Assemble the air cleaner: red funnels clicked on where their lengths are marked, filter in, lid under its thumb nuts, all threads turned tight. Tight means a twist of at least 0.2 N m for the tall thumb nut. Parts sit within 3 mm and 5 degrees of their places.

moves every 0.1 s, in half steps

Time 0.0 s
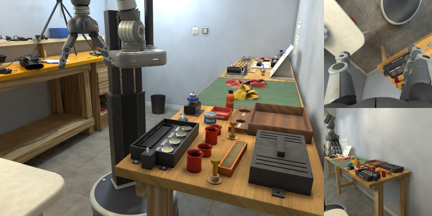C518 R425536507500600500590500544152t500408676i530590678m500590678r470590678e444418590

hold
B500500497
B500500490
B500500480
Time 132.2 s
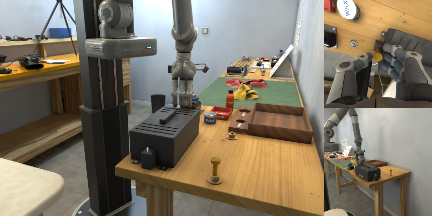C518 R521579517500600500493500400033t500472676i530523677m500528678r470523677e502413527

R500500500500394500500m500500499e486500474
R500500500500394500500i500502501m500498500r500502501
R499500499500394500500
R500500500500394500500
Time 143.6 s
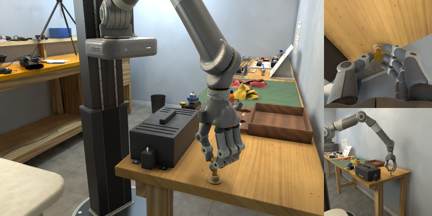C518 R537593418501600498557498418023t500477676i530522678m500523678r470520678e492455475

R500490500m500497499
R500476500
R497452500499496499500m500496499
R493426504500492500500
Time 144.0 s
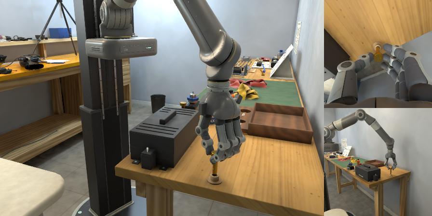C518 R537585418502600497559497419023t500477676i530522678m500523678r470520678e491450477

R482410507500480500500
R466410514500460500500
R449422519501442501500
R439440523501430501500
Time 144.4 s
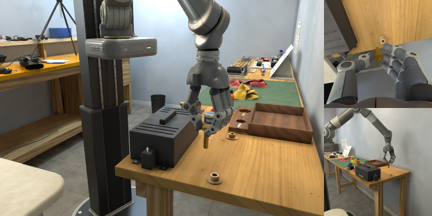C518 R528567422502600498583497444022t500477676i530522678m500523678r470520678e481435481

R433460526503422500500
R430474526503418500500e421468502
R430484526501416501500e425474500
R429492527501416501500
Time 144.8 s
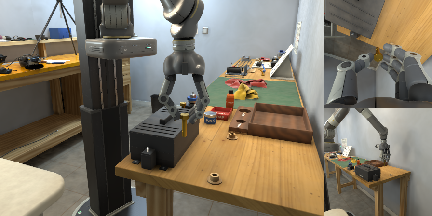C518 R513561428503600500600497505022t500477676i530522678m500523678r470520678e464426483

R429496527501416501500
R430498526500416500500
R430504526500416500500
R429512527501416501500
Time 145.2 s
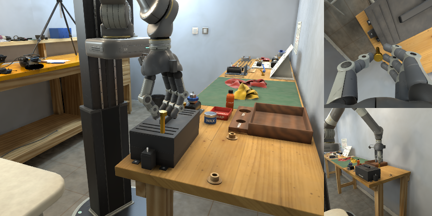C518 R497562434502600501576497564022t500477676i530522678m500523678r470520678e450423484

R437526525501424501500
R450542520500438500500
R469548514500460500500
R483542505501482501500
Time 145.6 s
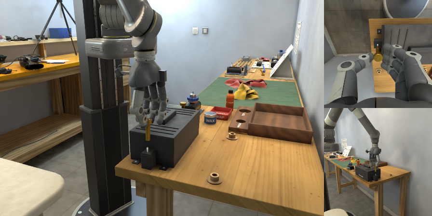C518 R487571437502600502545497589022t500477676i530522678m500523678r470520678e441425482

R494528503501494501500
R500516500500498500500
R500506500
hold
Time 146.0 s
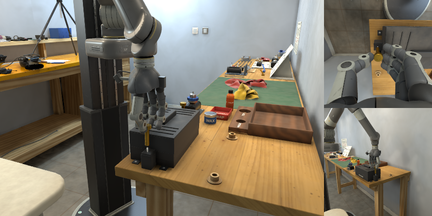C518 R487574437501600503543497590022t500477676i530522678m500523678r470520678e442428480

hold
R500500500
hold
hold
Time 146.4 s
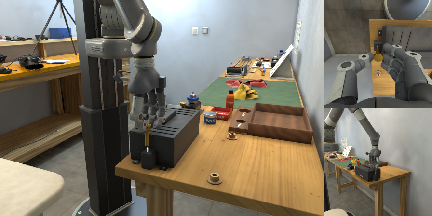C518 R487574437501600503543497590022t500477676i530522678m500523678r470520678e442428480

R500504500
R500508503
R501512501
R500514500
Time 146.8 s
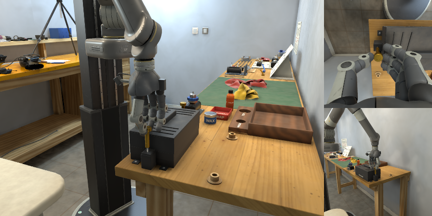C518 R487576438501600503543497590022t500477676i530522678m500523678r470520678e442429479

R500510500
hold
hold
R501498501497500500500t500505498i500498499m500495498r500498499
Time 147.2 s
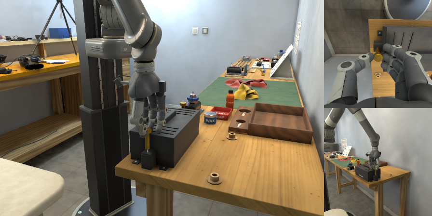C518 R487577438501600502543497590022t500477676i530522678m500523678r470520678e443430478

R501500501494500503500t500516494i500492497m500489496r500492497
R501506501t500528487i500485495m500482494r500486495
R501512501499504501500t500534482i500483493m500477491r500484493
R499510499500524500500t500528486i500489496m500474490r500489496
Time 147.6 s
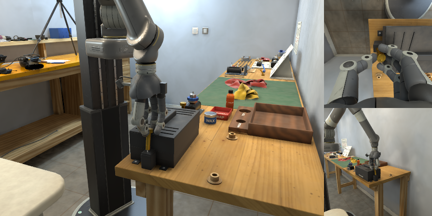C518 R487579438500600500547500588017t500488672i530507672m500529679r470506672e445429478

R497502497500548500500t500520491i500495499r500495499
R500502500500576500500t500513495i500501502m500473492r500501502
R501502501499596501500t500508497i500504502m500474492r500504502
R500502500499604501500t500504499i500506503m500477494r500506503
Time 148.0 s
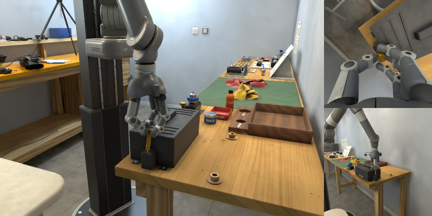C518 R487579438500600500589500545018t500487673i530507673m500529680r470506673e450428480

R500502500500608500500t500501500i500507503m500480495r500507503
R501502501500608500500t500500501i500507502m500483495r500507502
R500502500500608500500t500499500i500506502m500486496r500506502
R504500501500606500500i500505501r500505501
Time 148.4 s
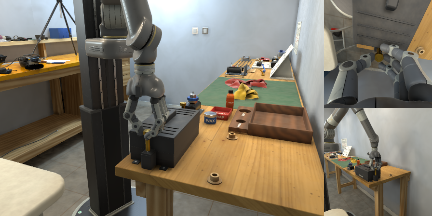C518 R487579438500600500593500464020t500480676i530515676m500523679r470513676e459426482

R503500500500606500500t500504498m500488496r500503501
R503502500500606500500t500508497i500500499m500487496r500500501
R500500500500608500500t500514495i500496499m500486495r500497499
R500500500500606500500t500517494i500495499m500484495r500495498
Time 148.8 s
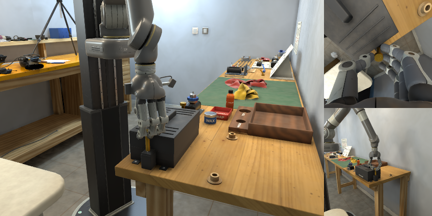C518 R487579438500600500536500407019t500480676i530514676m500522678r470513676e468425485

R501500499500606500500r500495498
R500500497500606500500t500515494r500497499e532502510
R500500497500606500500t500512495i500501500m500485495r500500501
R499500496500606500500t500510497m500487496r500502501
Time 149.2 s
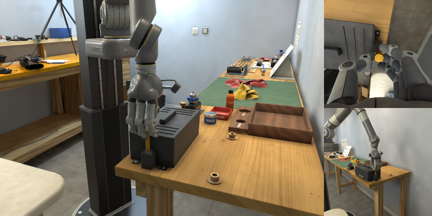C518 R487579438500600500456500410019t500480676i530512675m500523679r470511676e476425488

R497500497500606500500t500508497i500503501r500503501
R497500497500608500500t500507498m500488496
R496502499500608500500t500507498i500502501m500489496r500502501
R496502499500606500500t500507498i500502501m500488496
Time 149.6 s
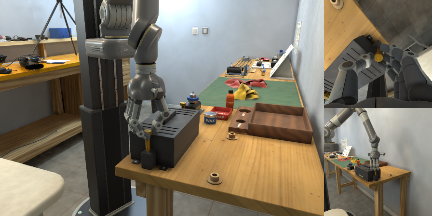C518 R487579438501600500404501472020t500479676i530515676m500522678r470513677e486426491

R497500500501606501500r500502500
R496502501501606501500m500489496
R496502501500604500500t500507498m500490497r500501500
R496500501500588500500
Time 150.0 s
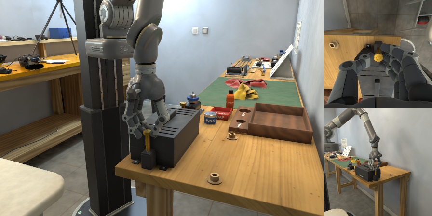C518 R487579438501600499413501549020t500479676i530516677m500522678r470515676e496430495

R497502503501566501500t500508497m500489496
R497502503501536501500
Rt500507497
hold
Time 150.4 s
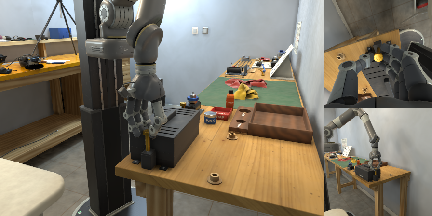C518 R487579438501600500427501568020t500478676i530516677m500522678r470515677e501432497

Rt500509497r500499500
Rt500508498i500499500m500491498
R497500503500494500500t500503499i500499500m500497499
R497500503500484500500t500499500i500501500m500501500r500501500
R497502503501464501500t500498500i500503500m500502500r500503500
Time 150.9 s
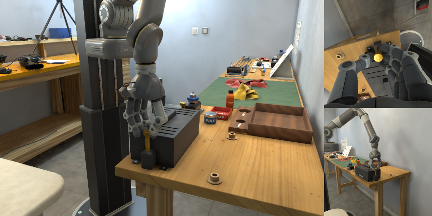C518 R487579438501600499424501564022t500477676i530515677m500522679r470514677e500431497

R497502503501442501500t500497500i500505500m500503500r500505500
R499502501500420500500t500496500i500505500m500504500r500506500
R499500501500406500500t500495500i500507501r500508501e451482481
R500498500500400500500t500496499i500506501m500501499
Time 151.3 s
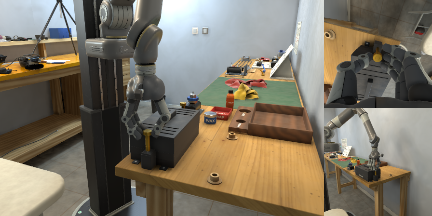C518 R487579438500600500401500512030t500473677i530521677m500526679r470521677e493428494

R500498500500400500500t500498499r500505501
R500500500500400500500
R500500500500400500500t500501500i500502500
R500500500500400500500
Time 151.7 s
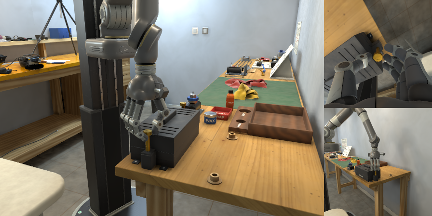C518 R487579438500600500421500438031t500471676i530525678m500526678r470525678e483426490

R500500500500400500500
R500500500501400499500
R500500500501400499500
R500500500500400500500
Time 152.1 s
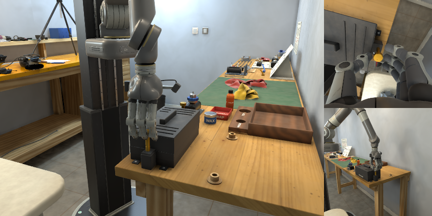C518 R487579438500600500487500401030t500472676i530526678m500526678r470525678e474425487

R500500500500400500500
R500500500500402500500
R500500500500400500500
R499500501500400500500
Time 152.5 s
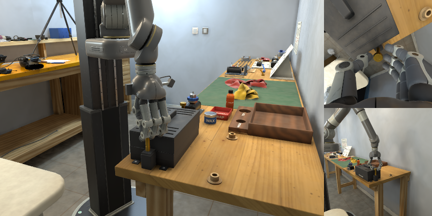C518 R487579438500600500561500421030t500472676i530526678m500526678r470525678e466425484

R499500501500402500500
R500500500500400500500
R500500500500400500500
R500500500500402500500
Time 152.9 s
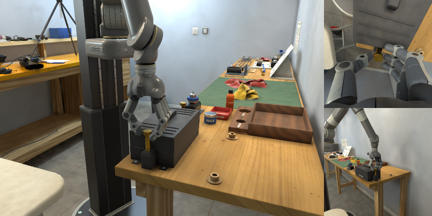C518 R487579438500600500599500487030t500472676i530526678m500526678r470525678e458426482

R500500500500400500500
R500500500500400500500
R500500500500404500500
R500500500500416500500
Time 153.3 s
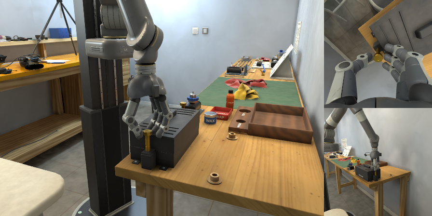C518 R487579438500600500580500559030t500472676i530526678m500526678r470525678e450428480

R500500500500436500500
R500500500500464500500
hold
hold
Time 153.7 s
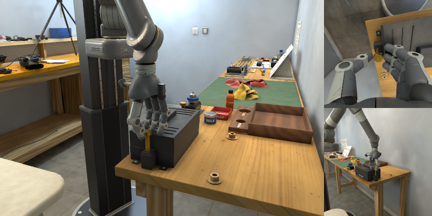C518 R487579438500600500558500581030t500472676i530526678m500526678r470525678e447429479

Rt500504500i500497500m500496500r500497500
R500500500500502500500t500505500i500496500r500496500
R500500500500508500500t500505500i500496500m500496500r500496500
R500500500500516500500t500505500i500496500m500496500r500496500
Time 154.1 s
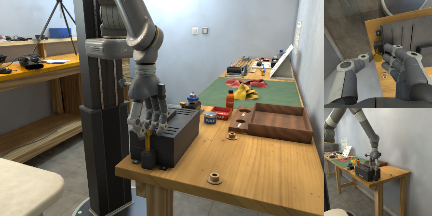C518 R487579438500600500560500580024t500476676i530523678m500523678r470522678e447429479

R500498500500534500500t500500499i500496500m500501500r500496500
R500500500500556500500t500499500i500496500m500501500
R501500501500578500500t500508497i500498499m500495498r500498499
R500500500500594500500t500523491i500491497m500487496r500491497
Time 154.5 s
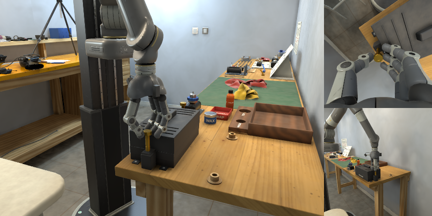C518 R487579438500600500587500549023t500477676i530519678m500523678r470518678e451428480

R500498500500602500500t500535482i500485493m500480493r500484493e527492507
R501498501500602500500t500534482i500486494m500479492r500485494
R506498500500600500500t500529485i500492497m500477492r500492497
R508498500500602500500t500522490i500499501m500478493r500499501
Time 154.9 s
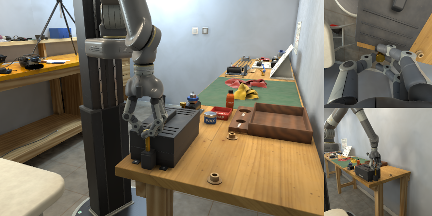C518 R486579438500600501596500472018t500485674i530504671m500526678r470503671e458426482

R509498497500602500500t500517492i500503502m500480494r500504502
R507498496500600500500t500514494i500505502m500482495r500505502
R506498494499602501500t500511496i500506503m500484496r500506503
R504498493499602501500t500509496i500506502m500486496r500506502
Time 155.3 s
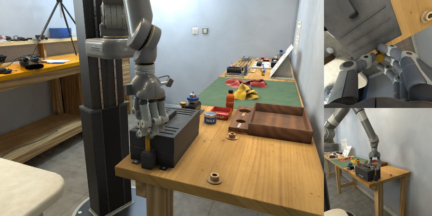C518 R487579439500600500547500412019t500483675i530509674m500525679r470508674e467425485

R502498493500600500500t500509497i500505502m500485496
R500500494500602500500t500508497m500488497r500504501
R499500496500602500500i500502501m500487496
R499500496500602500500
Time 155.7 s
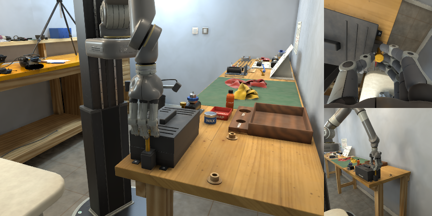C518 R487579438501600500471500404020t500481675i530513676m500524679r470513676e475425487

R497500497501602501500
R494500497501602501500
R496500499500602500500
R494500500500602500500
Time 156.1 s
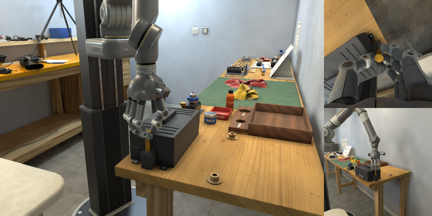C518 R488579438501600500411501454020t500480676i530514676m500523678r470513676e485426491

R494500500501602501500t500511496
R494500500501602501500
R494500503501602501500
R494500503501600501500
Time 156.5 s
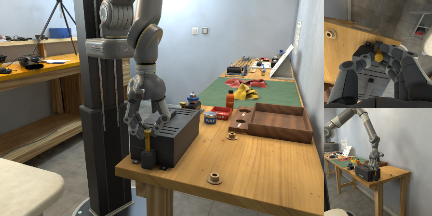C518 R488579437501600500405501530020t500480676i530514676m500523678r470513676e495429494

R494500503500586500500
R496500504499566501500
R496500504501536501500
hold
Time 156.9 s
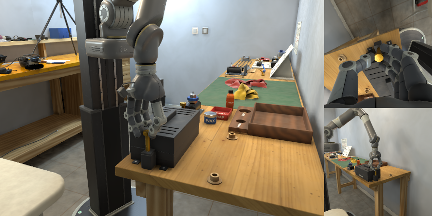C518 R487579437501600500431501572020t500480676i530514676m500523678r470513676e502432497

hold
R497500506500494500500t500508497m500491498
R497500506500484500500t500503499m500497499
R496500504501464501500t500499500i500501500m500501500r500501500e478490491
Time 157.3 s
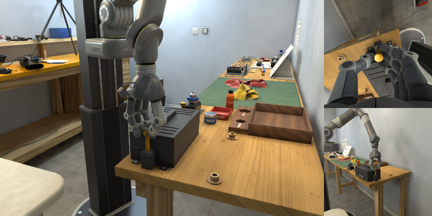C518 R487579437501600500428501569020t500479676i530514676m500523679r470513676e501432497

R496500504501442501500t500498500i500502500m500502500r500502500
R496500504500420500500t500497500i500504500m500504500r500504500
R499502504500402500500t500497499i500505500m500505499r500505500
R500500503500396500500t500495499i500508501m500503499r500508501
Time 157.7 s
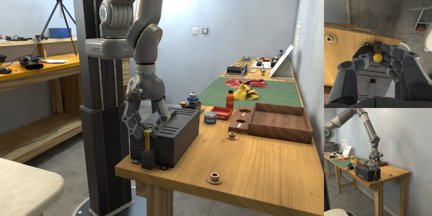C518 R487579438500600500402500519028t500475676i530517676m500527678r470517676e493428494

R499500501500396500500i500508502m500499500r500508502
R499500501500398500500t500497500
R500500500500400500500r500504501
R500500500500400500500
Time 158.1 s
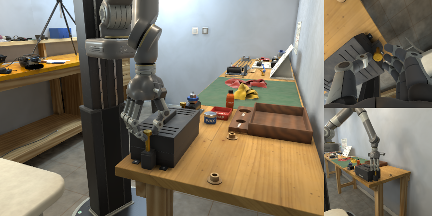C518 R487579438500600500418500443031t500472676i530525678m500526678r470524678e484426490

R500500500500398500500i500501500
R500498500500398500500i500501500
R500498500500400500500
R500500500500400500500
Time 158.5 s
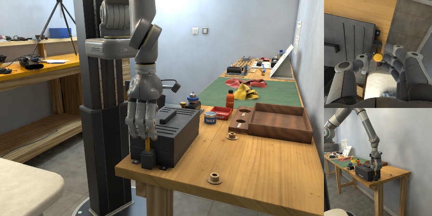C518 R487579438500600499483499401031t500471676i530526678m500526678r470526678e475425488

R500502500501400499500
R500500500501400499500
R499500501500400500500
R499500501500400500500
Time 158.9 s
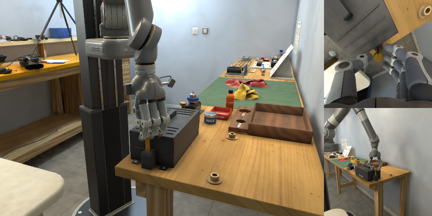C518 R487579438500600500558500418031t500471676i530526678m500526678r470526678e466425484

R500500500500400500500
R501500499500398500500
R500500500500398500500
R500500500500400500500
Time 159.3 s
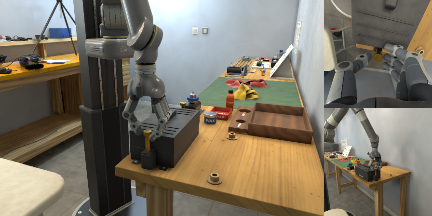C518 R487579438500600500599500484031t500471676i530526678m500526678r470526678e458426482

R500500500500400500500
R500500500500400500500
R500500500500402500500
R500500500499416499500
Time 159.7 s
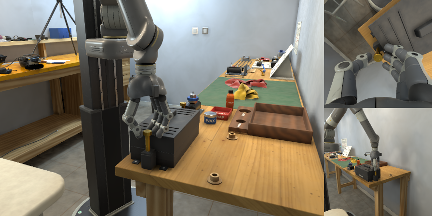C518 R487579438500600500582500558031t500471676i530526678m500526678r470526678e450428480

R499500501499436499500
R499500501500464500500
hold
R501500499500500500500
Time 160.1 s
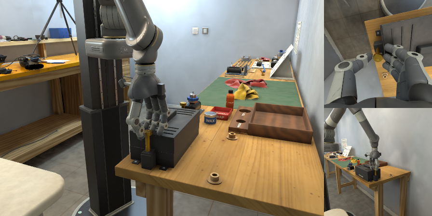C518 R487579438500600500560500580031t500471676i530526678m500526678r470526678e447429479

R500500500
Rt500504500i500496500m500495500r500497500
Ri500495500m500494500r500496500
R500500500500502500500t500504500i500495500r500496500
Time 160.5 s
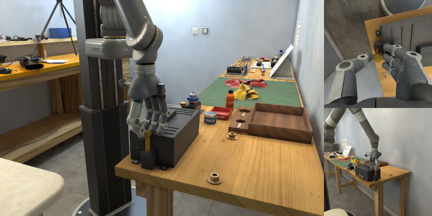C518 R487579438501600500560500580024t500474676i530522678m500522679r470523678e447429479

R500500500500506500500t500504500i500495500m500499499r500496500
R500500500500516500500t500504500i500496500m500499499r500496500
R500500500500536500500t500501500i500500499m500498499r500501500
R500500500500556500500t500514495i500494497m500490497r500494498
